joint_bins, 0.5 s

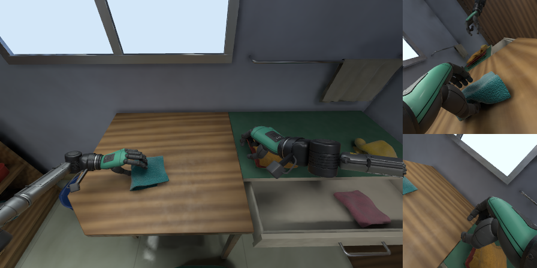R joints 101 75 -123 131 10 -28 81, 448 -148 971, 30 24 -92, 83 41 38, 17, tips 15 24 124, 15 69 125, 7 44 74, -10 40 66, -21 40 59. L joints 34 42 -42 48 139 -80 -114, 471 250 816, 12 -63 -77, -13 76 -64, 50, tips 15 -14 124, 21 -79 125, 4 -79 125, -12 -80 121, -28 -81 109. Torso joints 316. Base. Head 0 41. Camera 109 0 1375, 71 0 -70, 0 -100 0

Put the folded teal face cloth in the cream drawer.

128 128 128 128 128 128 128 45 128 128 128 128 128 128 128 128 128 128 128 128 128 128 128 129 126 128 124 127 126 126 79 128 113 126 128 136 128 128 133 128 128 135 128 129 134 128 128 128 128 128 128 128
